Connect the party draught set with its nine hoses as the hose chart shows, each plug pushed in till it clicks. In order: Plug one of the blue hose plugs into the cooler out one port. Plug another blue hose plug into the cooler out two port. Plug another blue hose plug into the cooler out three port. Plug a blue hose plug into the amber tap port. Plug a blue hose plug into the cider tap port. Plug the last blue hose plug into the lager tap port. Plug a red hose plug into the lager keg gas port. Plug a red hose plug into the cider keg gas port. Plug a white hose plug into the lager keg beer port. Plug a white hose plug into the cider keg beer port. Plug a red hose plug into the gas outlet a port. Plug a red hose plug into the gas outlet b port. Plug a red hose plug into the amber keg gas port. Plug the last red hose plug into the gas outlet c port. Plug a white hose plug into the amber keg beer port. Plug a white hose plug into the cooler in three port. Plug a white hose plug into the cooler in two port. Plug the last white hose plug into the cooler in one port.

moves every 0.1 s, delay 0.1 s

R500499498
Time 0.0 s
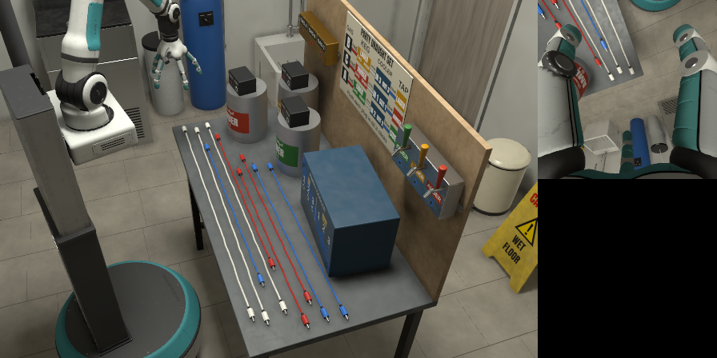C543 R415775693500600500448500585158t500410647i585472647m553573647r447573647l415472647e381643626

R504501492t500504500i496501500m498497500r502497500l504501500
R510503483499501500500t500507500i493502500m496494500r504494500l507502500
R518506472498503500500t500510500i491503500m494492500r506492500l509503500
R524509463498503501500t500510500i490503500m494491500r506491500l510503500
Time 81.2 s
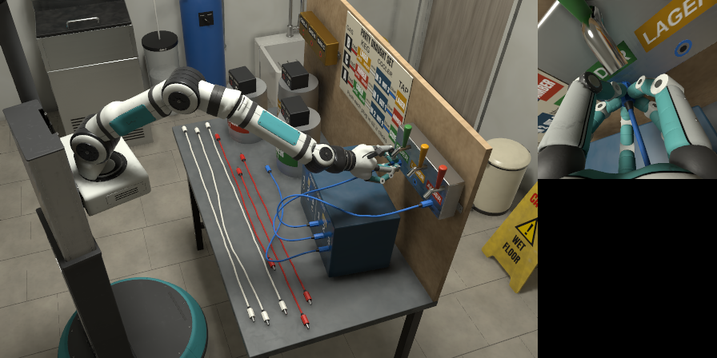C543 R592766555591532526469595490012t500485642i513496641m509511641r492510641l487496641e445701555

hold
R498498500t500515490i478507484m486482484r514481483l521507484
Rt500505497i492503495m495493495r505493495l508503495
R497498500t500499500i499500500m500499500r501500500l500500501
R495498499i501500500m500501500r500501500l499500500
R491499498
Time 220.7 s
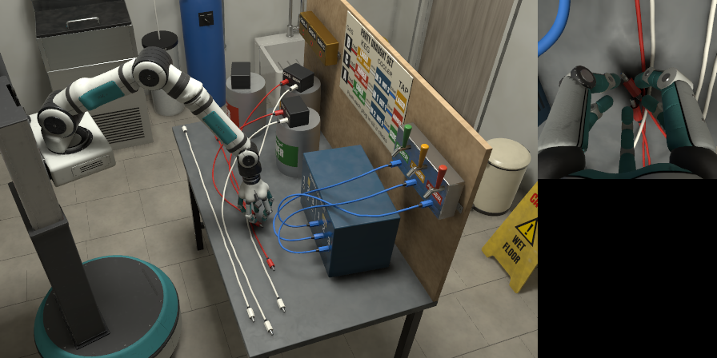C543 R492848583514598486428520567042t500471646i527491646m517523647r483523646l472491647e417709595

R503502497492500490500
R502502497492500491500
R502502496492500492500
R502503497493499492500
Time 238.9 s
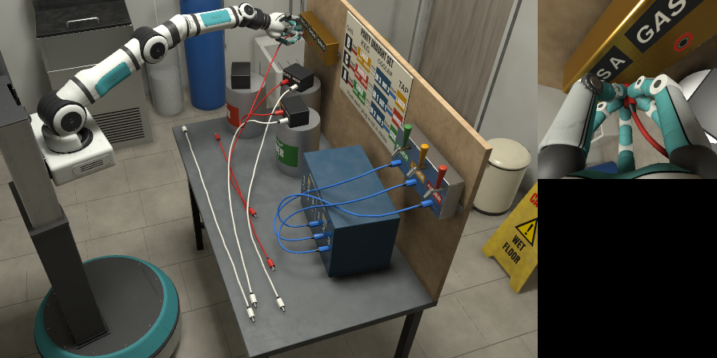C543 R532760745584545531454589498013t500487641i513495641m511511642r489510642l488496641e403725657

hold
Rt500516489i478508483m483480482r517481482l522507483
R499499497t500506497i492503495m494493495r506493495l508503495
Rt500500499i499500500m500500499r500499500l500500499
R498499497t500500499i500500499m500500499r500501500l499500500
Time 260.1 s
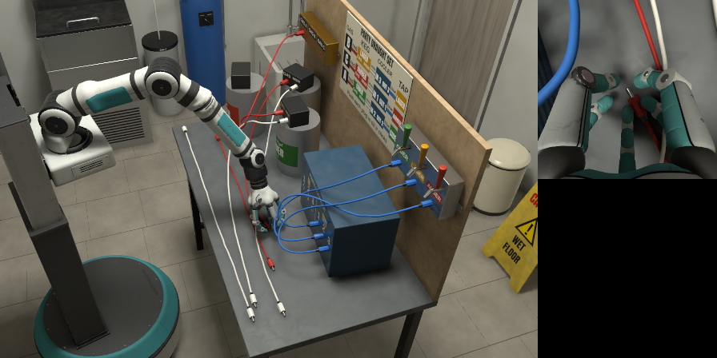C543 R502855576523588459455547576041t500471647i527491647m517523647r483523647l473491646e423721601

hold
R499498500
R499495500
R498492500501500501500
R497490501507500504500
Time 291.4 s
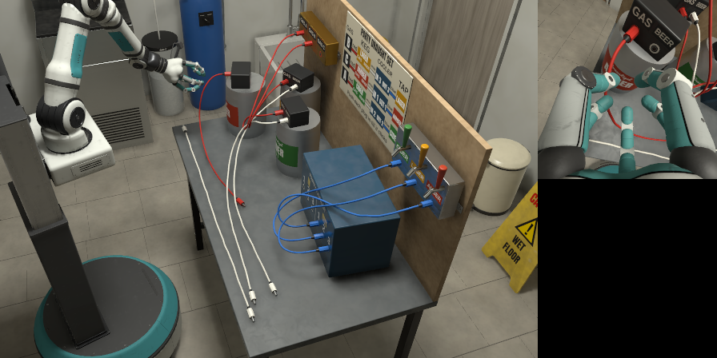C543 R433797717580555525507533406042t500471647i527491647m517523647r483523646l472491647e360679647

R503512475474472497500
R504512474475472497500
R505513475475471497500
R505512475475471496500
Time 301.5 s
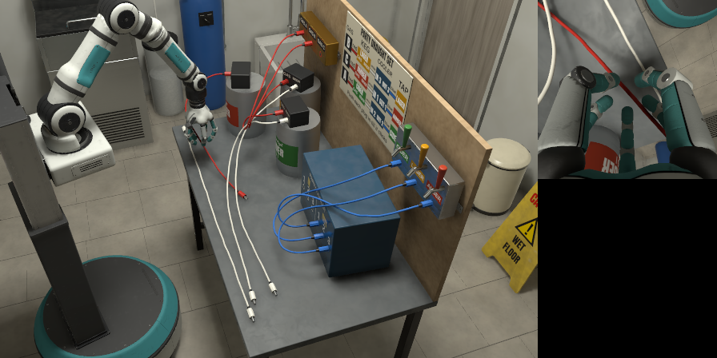C543 R438833668502600491464509593042t500471647i527491647m517523647r483523646l472491647e389688637

R525518474501499498500
R515525484499498500500
R507526492499497501500
R502522497
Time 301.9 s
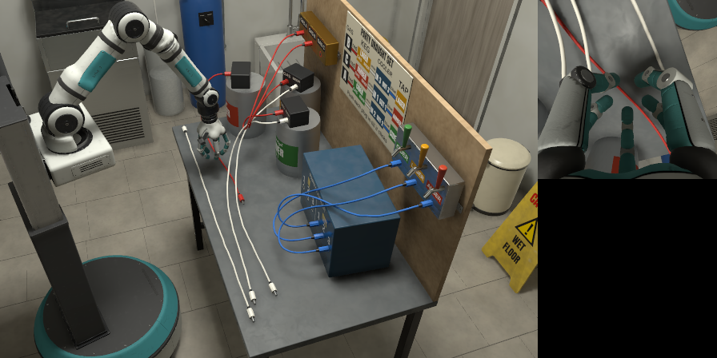C543 R450841656504600494462507592042t500471647i527491647m517523647r483523646l472491647e398693632

R500512499500499500500
hold
hold
hold
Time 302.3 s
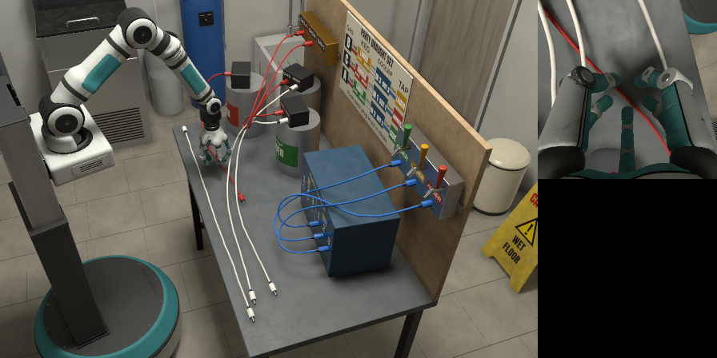C543 R450847656503600493460507591042t500471647i527491647m517523647r483523646l472491647e401698634

hold
hold
R499499500
hold
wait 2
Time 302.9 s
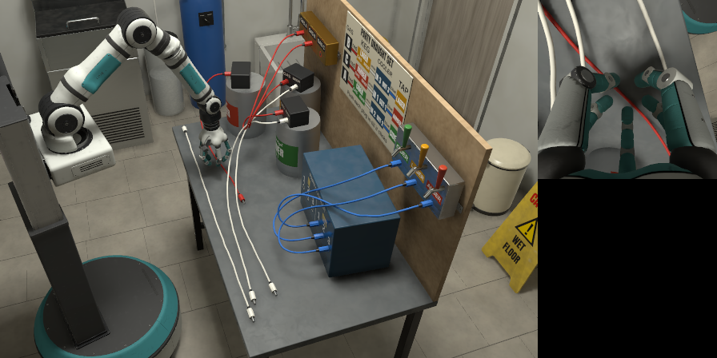C543 R450847656503600493460507591042t500471647i527491647m517523647r483523646l472491647e401697634

R493497489499500501500
R485495478499500503500
R478492469498501504500
R474490461498501506500
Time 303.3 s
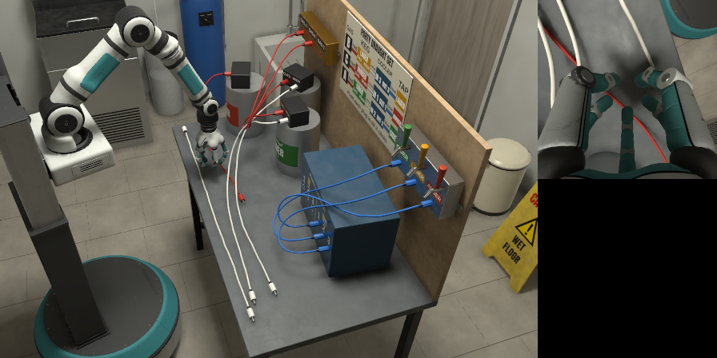C543 R446845650500600492460507591042t500471647i527491647m517523647r483523646l472491647e400695632

R476487452498503506500
R484485447498505505500
R506484450500505501500
R530484458501505498500
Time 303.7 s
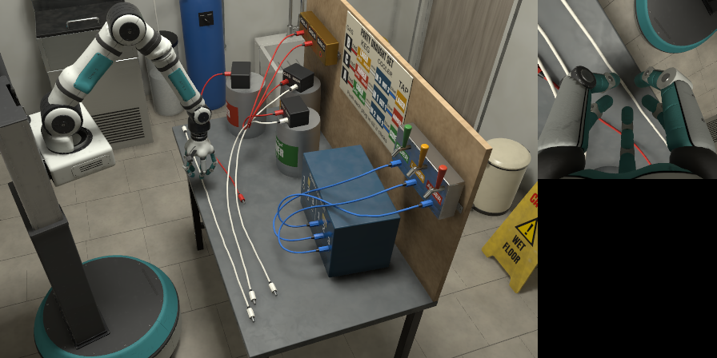C543 R437840629493599490464507593042t500471647i527491647m517523647r483523646l472491647e397688621

R547487471501503495500
R556490483502500493500
R558496489501498493500
R555502490501498494500
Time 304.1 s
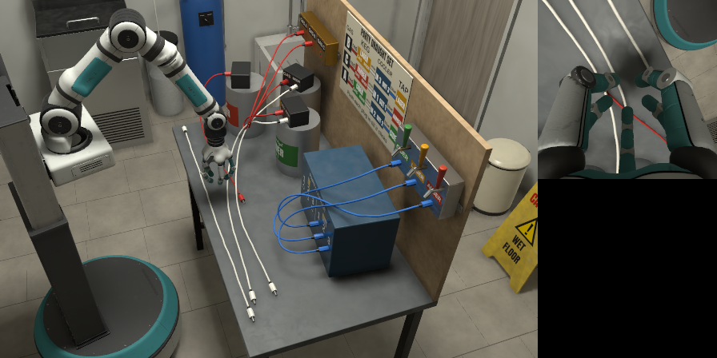C543 R459835618500600494467506594042t500471647i527491647m517523647r483523646l472491647e400688612

R543512493500498497500
R530521495500498499500
R516525498500498500500
R505523499500498500500
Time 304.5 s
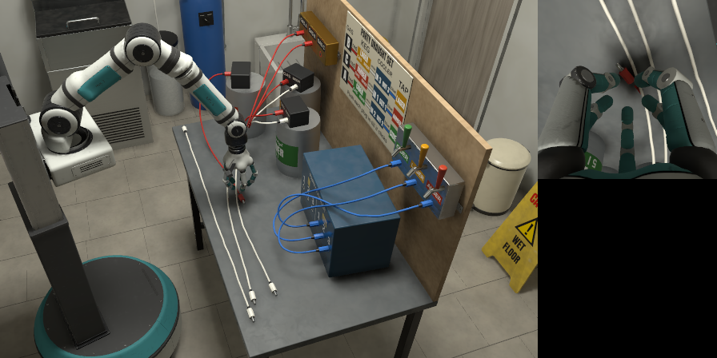C543 R476842615503600494465507593042t500471647i527491647m517523647r483523646l472491647e410698610

R499513500
R499504500
hold
R499499500
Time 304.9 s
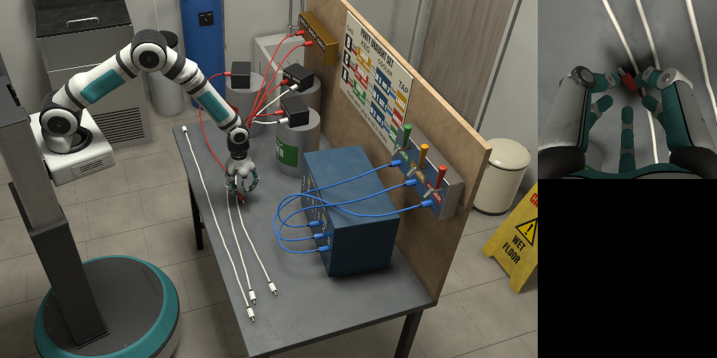C543 R476847615503600494463507593042t500471647i527491647m517523647r483523646l472491647e413703610

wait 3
R499499500
hold
hold
R500501498495500498500
R500503496490500497500
R500504496488499496500
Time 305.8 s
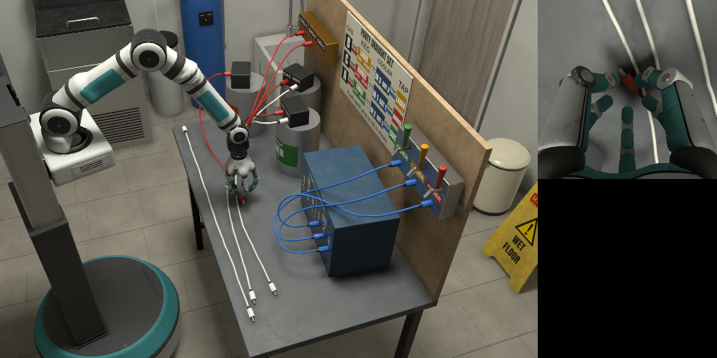C543 R477847614504600491464510593042t500471647i527491647m517523647r483523646l472491647e413703611

R501503495488499495500
R501504495488500495500
R501505495489500496500
R500509497493499497500
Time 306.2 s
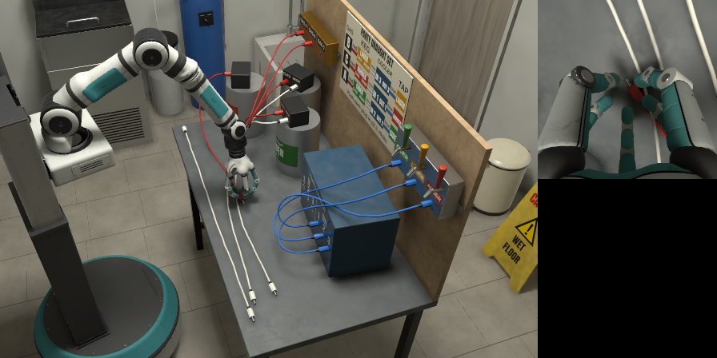C543 R477849612510596474464528589042t500471647i527491647m517523647r483523646l472491647e414705616

R500512498
R499510499500500500500
R500505500
R503502502
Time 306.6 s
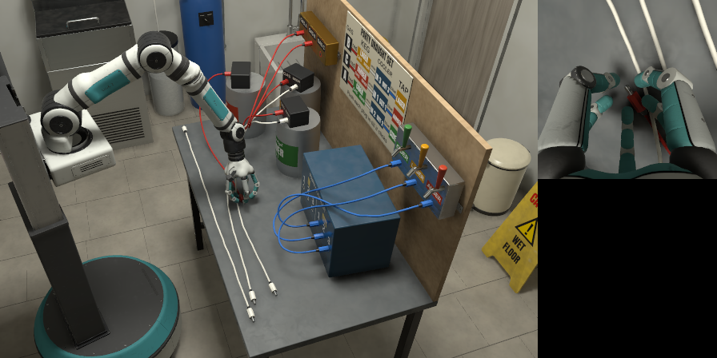C543 R478854611513594468464534587042t500471647i527491647m517523647r483523646l472491647e415709618

R507500504
R510499504
R510499504
R510499504
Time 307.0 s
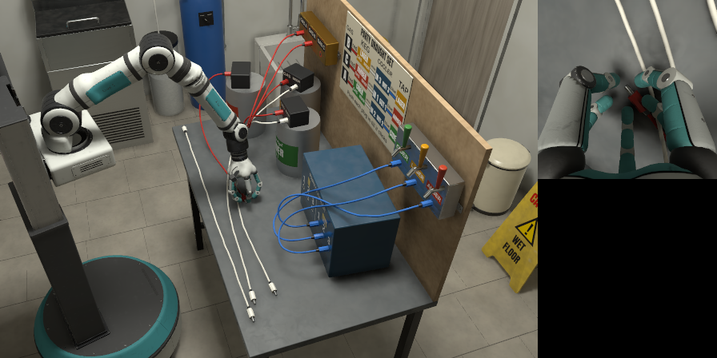C543 R481854612512594468464534587042t500471647i527491647m517523647r483523646l472491647e416711619

R509499503
R505496502
R501493501501499500500
R498491501505497502500
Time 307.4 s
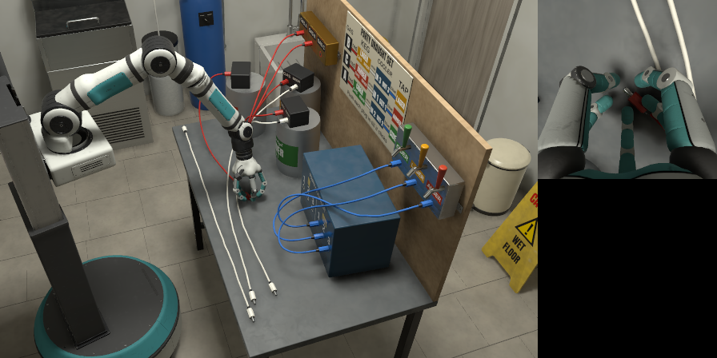C543 R484854614512594468464534587042t500471647i527491647m517523647r483523646l472491647e417713619

R495490502509494505500
R495490503510492506500
R496490503511492505500
R495490503511492505500
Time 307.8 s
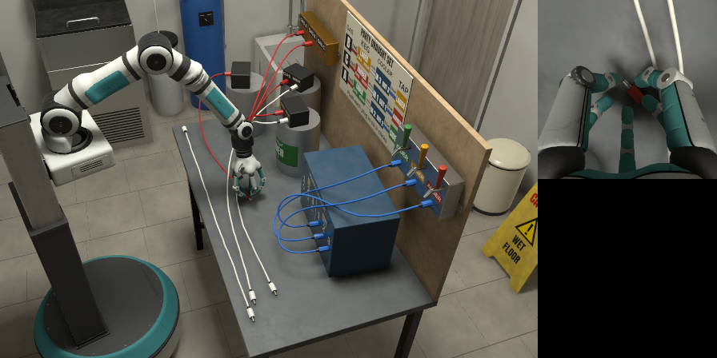C543 R483850615509597479456523587042t500471647i527491647m517523647r483523646l472491647e416709616

R495490503510492505500
R496494502507495504500
hold
hold
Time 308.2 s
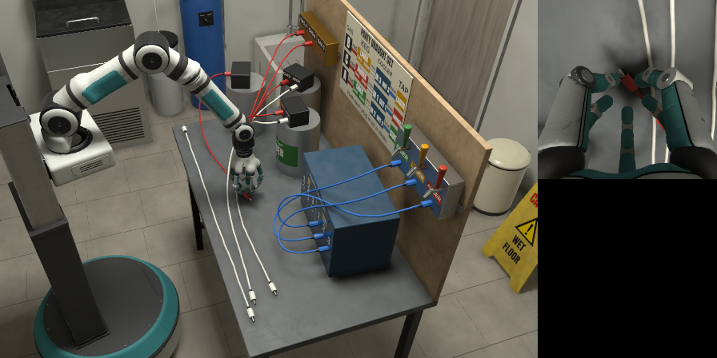C543 R481847617504600493446508584042t500471647i527491647m517523647r483523646l472491647e415706612

hold
R499511500500499500500
R499522501500498499500
R499523501
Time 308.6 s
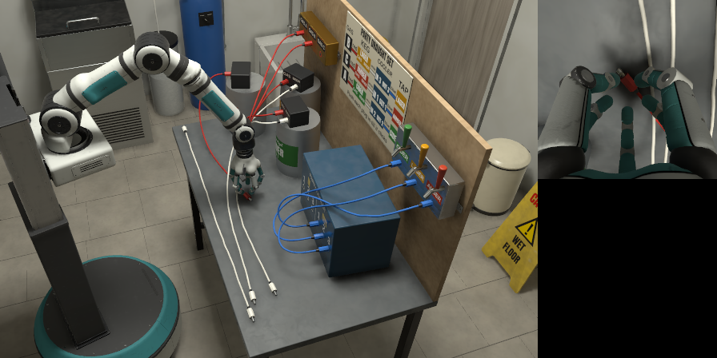C543 R481849617503600494445507583042t500471647i527491647m517523647r483523646l472491647e415707612

R500516500t500502500i498501500m498498500r501499500l502501500
R500511498t500506500i495502500m496496500r503496500l505502500
R500507497
R500503498499500499500t500501500i499500500m499498499r500499500l502501499
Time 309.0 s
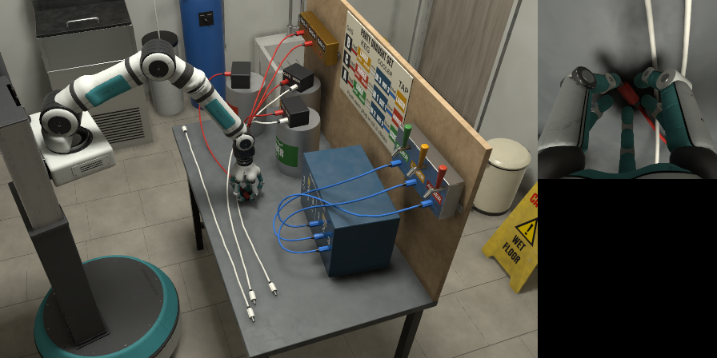C543 R482857617504600494444507583039t500473647i526492647m516522647r484522646l474491647e418713612

R500500500497500498500t500502499i498501499m498497498r501498499l503501498
R498499501492500495500i498501499m498497499l503501499
R497498502488500492500
R497496503486500490500
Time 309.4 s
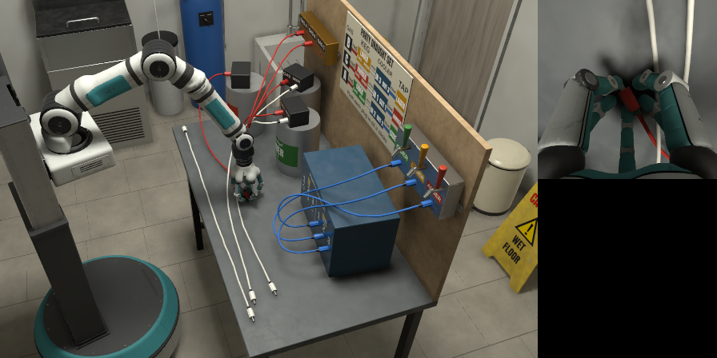C543 R482858617508599488445514582033t500476646i523493646m514519646r485520646l478493646e418713614

R497496503485500489500i499500500
R497496503485500489500
R497496503485500490500
R497496503484500490500
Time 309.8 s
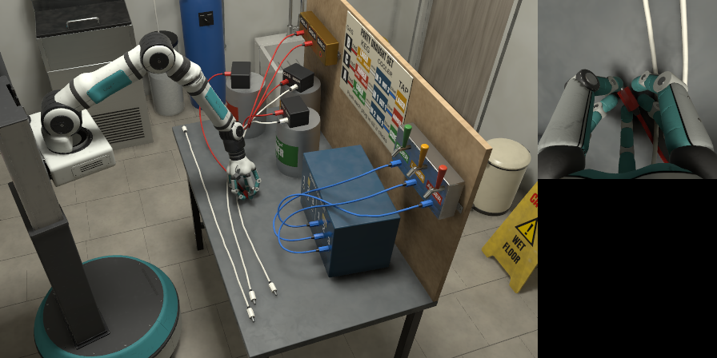C543 R481856618522592467449540576031t500477646i521493646m513518647r485520646l479493646e416712623

R497497503484500489500
R498496503485500489500
R498496502485500489500
R498496502485500489500t500500501i501500501m501502500r502499501l498499501
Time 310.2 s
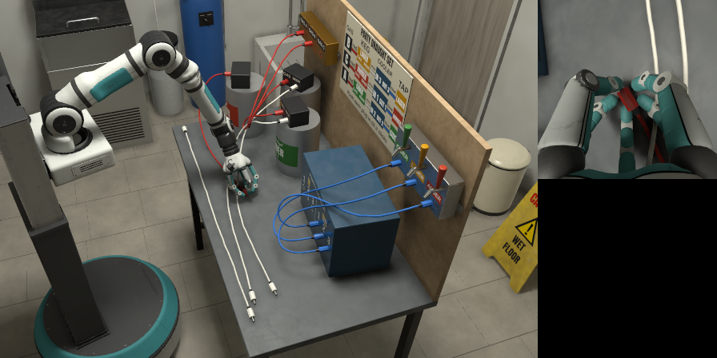C543 R481854619535577447456563564031t500477646i521493646m513518646r485520646l479493646e414716632

R497497502486500490500
R498498502491500494500
R499499500r502499500
Rm500501500
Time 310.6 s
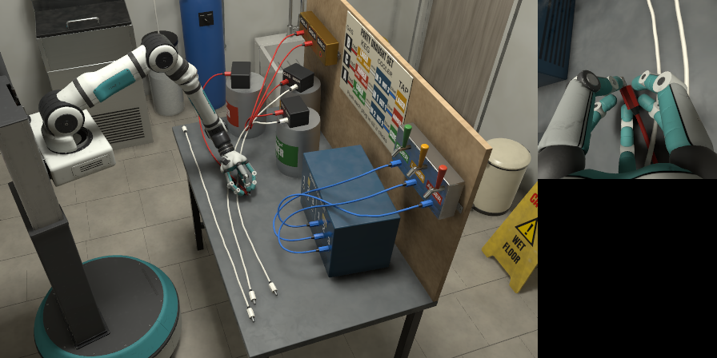C543 R480853620544561434466579550031t500477647i522493647m514519647r486519647l478493647e414723640

hold
Rr502499499
Rm499500500
hold
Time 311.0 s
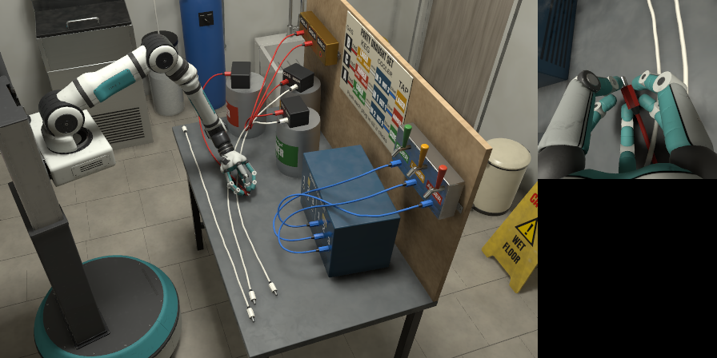C543 R480853620544560434466580550032t500477647i522493647m515520647r486519647l478493647e414723640

R500500498
Rr501500499
Rm498500500
hold
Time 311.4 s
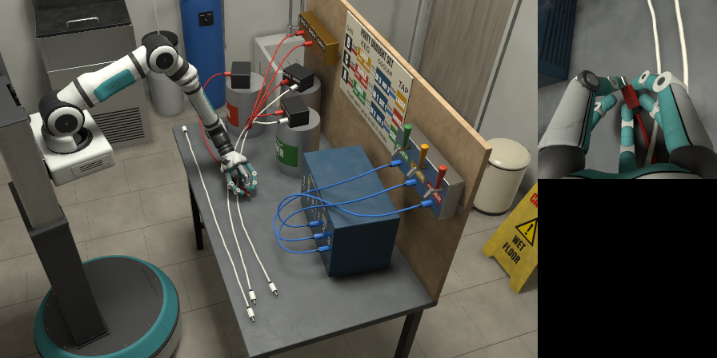C543 R480853619544560434466580550031t500477647i522493647m515520647r487519647l478493647e414723640

hold
Rm498499500
Rt500502499i497501499m498498499r501499499l502501499
Rt500506498i493502497m496494497r504495498l507502497
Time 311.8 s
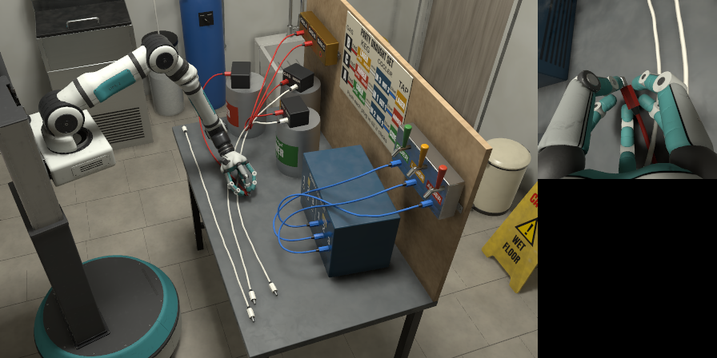C543 R480853619544561434466580550031t500477647i522493647m514520647r486519646l478493647e414723640

R499498499t500509496i489503494m493490494r507491495l511504494
R499497499t500508496i489503494m492490494r508490494l511504494
R500495499t500513493i483505490m487484489r513484489l517505490
R500494499t500515491i481507487m484482485r516482485l518506488
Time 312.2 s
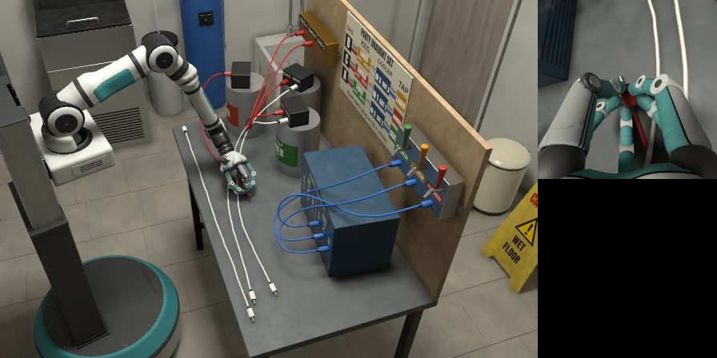C543 R480852619544561434466580550020t500483644i514495643m512514645r487514645l486496642e414722640

R498487499t500521485i473509478m479475475r521475475l526509479
R496475499500498501500t500521486i472510477m478475475r522475475l527509479
R486469496499495504500t500519487i473509478r521476476l526509480
R469470491498493508500m479476476l525508480
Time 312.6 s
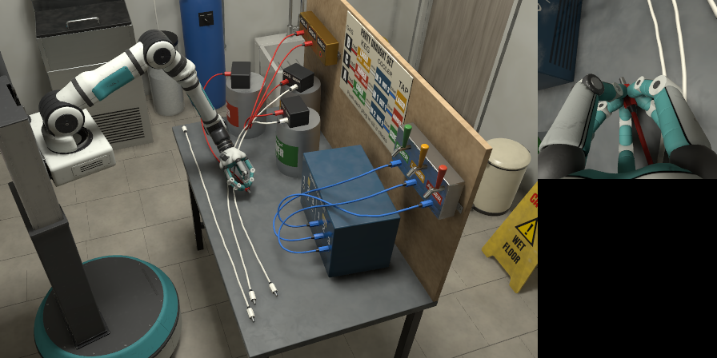C543 R480846619545561434465579549015t500487642i512496642m512511644r488511643l488496641e412717639

R454475488496491511500t500520485i470510474m477474472r522474473l528509476
R446480488495488514500r523474472l528509475
R449477497496485514500t500521484m477474471
R460466512498483510500i469510473m477473471r523474472l529510475
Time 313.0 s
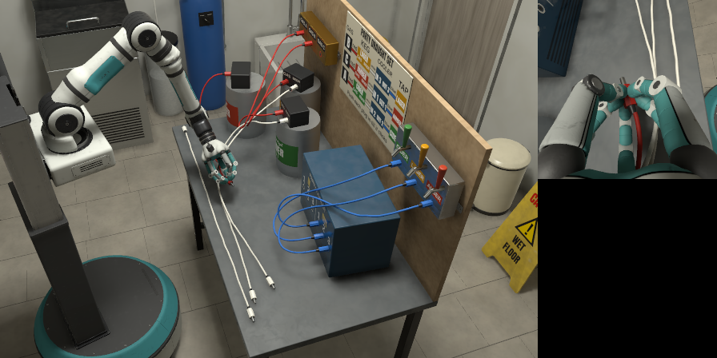C543 R462836616544565438446575539014t500488642i512496642m512511643r488511643l489496641e402700636

R476457525500482505500
R492453533502482501500
R504453536504482499500
R510453537504483498500
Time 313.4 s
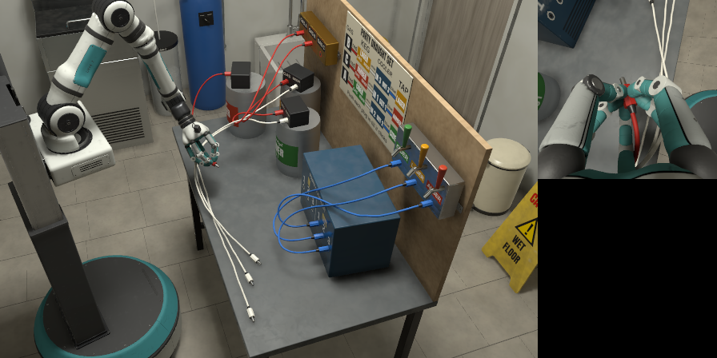C543 R450818626554568451432570521014t500488642i512496642m512511643r488511643l489496642e384682632

R513454538504483497500
R514454538504483496500
R514454538503483495500
R514455537502483495500
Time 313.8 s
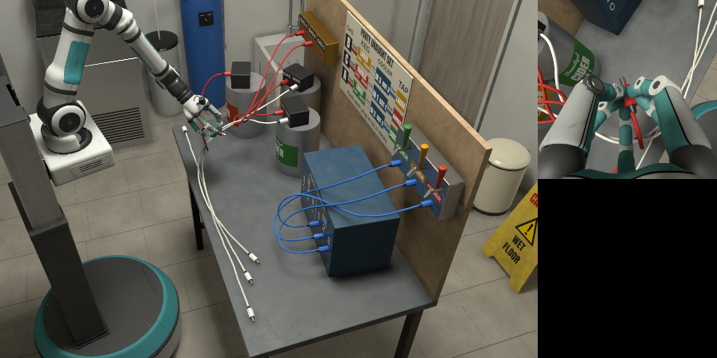C543 R456798643568568471431572507014t500488642i512496642m512511643r488511643l489496642e369672625

R517457538501484495500
R521458538501485495500
R527461537500485495500
R532464536499486494500
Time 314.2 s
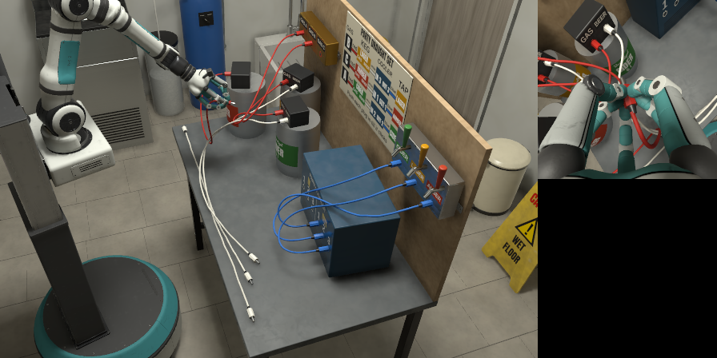C543 R464779661577563489437577492014t500488642i512496642m512511643r488511643l489496641e362668620

R538469534498488494500
R544474532497490494500
R549481529497491494500
R552487525497491495500
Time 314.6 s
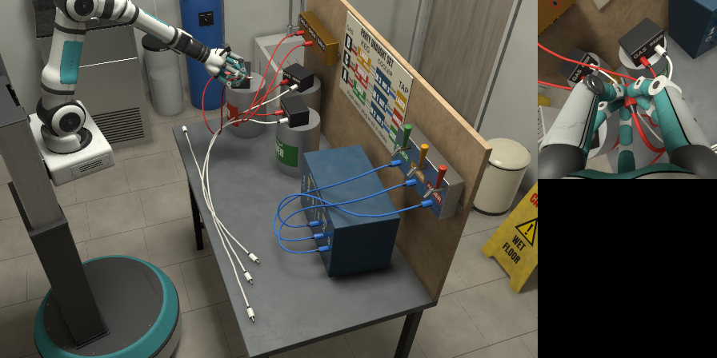C543 R481766677583556502446581478014t500488642i512496642m512511643r488511643l489496641e366671623

R555491522496492495500
R557494521496493494500
R557496519496494493500
R555496518497494493500
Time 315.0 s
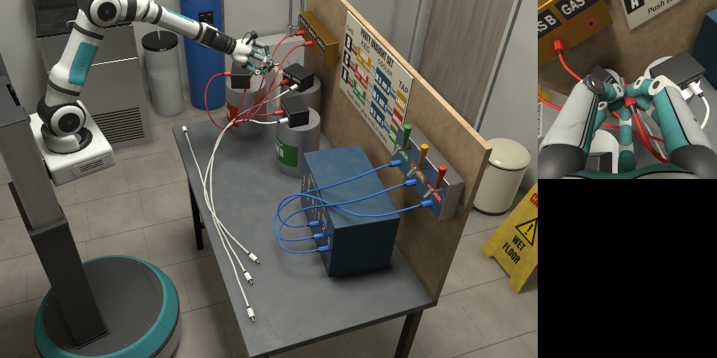C543 R505761689586550509455583467014t500488642i512495642m512511643r488511643l489496641e380679630

R550497516498495493500
R544498514498496494500
R536499511498497495500
R529499507499498495500
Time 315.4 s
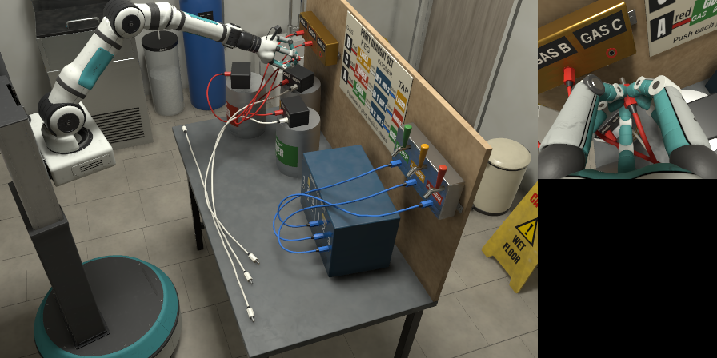C543 R528760697590542513466585460014t500488642i512495642m512511643r488511643l489496641e394692636

R519499504500498496500
hold
hold
hold
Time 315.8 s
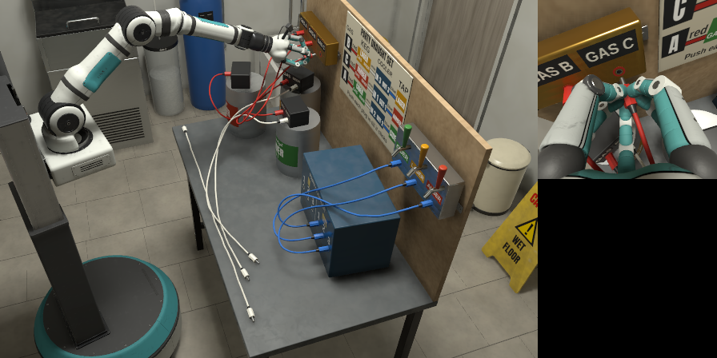C543 R537760700591538515471586458014t500488642i512495642m512511643r488511643l489496641e399698638

hold
R500500499
hold
hold
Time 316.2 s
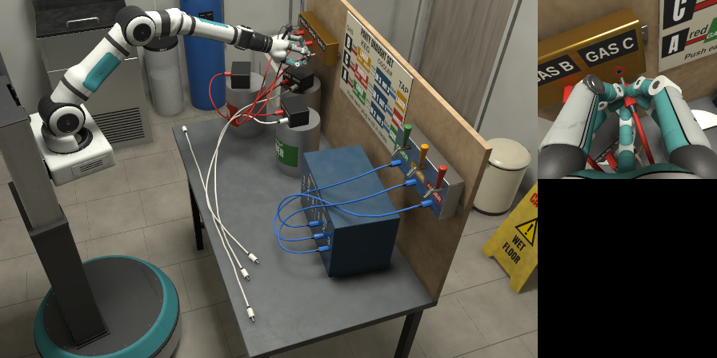C543 R536760700591538515471586458014t500488642i512495642m512511643r488511643l489496641e399698638

Ri470512473m475474471r522473472l529509475
hold
hold
hold
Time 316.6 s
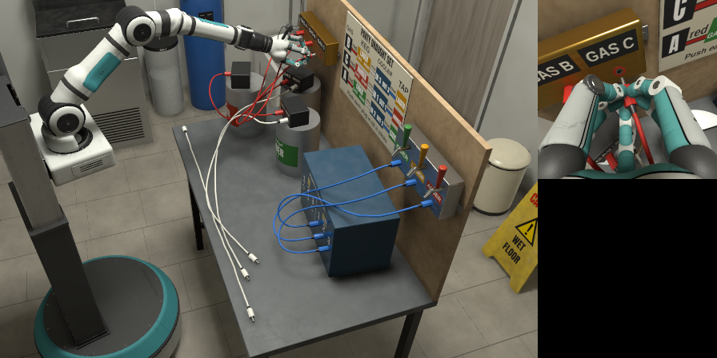C543 R536760700591538515471586458014t500488642i512496642m512511644r488511643l489496641e399698639

hold
hold
hold
hold
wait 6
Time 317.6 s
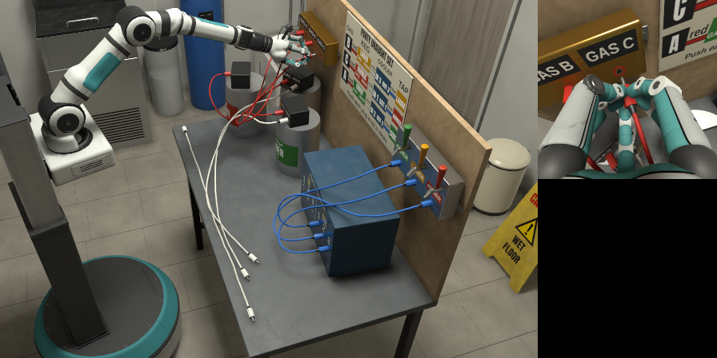C543 R536760700591538515471586458014t500488642i512496642m512511644r488511643l489496641e399698639

hold
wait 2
R502498499499501503500
R504497500498502505500
R505497501497502506500
